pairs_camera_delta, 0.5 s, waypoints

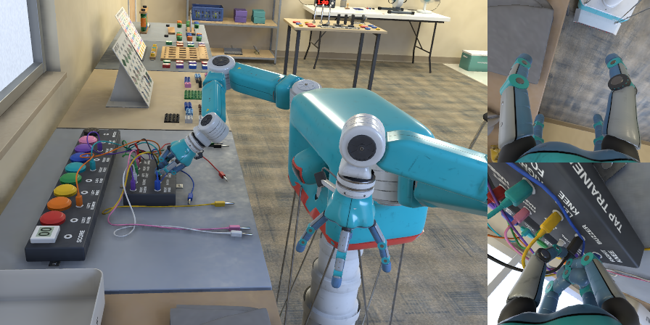R -255 26 1479, -78 59 18, 12 43 -90, 3, tips 0 -12 123, -12 0 96, 0 5 122, 18 0 75. L 169 159 845, -6 91 41, 31 -38 87, 126, tips 0 73 123, 73 0 123, 0 -73 123, -73 0 123. Base. Camera 1506, 6 -91 -41

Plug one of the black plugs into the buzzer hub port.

R: position x=+1 y=+6 z=+4 rotation rx=-0.2 ry=+0.4 rz=-0.8 grip=+24 thumb thumb_x=+0 thumb_y=-15 thumb_z=+0 index index_x=-6 index_y=+0 index_z=-12 middle middle_x=+0 middle_y=+9 middle_z=+1 ring ring_x=+0 ring_y=+0 ring_z=+4 | L: position x=-1 y=-1 z=+0 | base forward=+0 left=+0 turn_left=+0.0
